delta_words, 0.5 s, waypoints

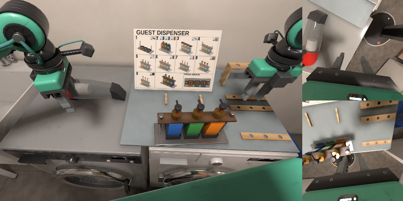R 319 330 302, -1 100 -1, 100 1 2, 34. L -233 317 272, 0 100 0, 22 0 -97, 54. Base. Camera 569, 0 76 65, 100 0 0

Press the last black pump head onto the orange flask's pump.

R right 93 up 8 away 19 tipright 1 L right 0 B500500500
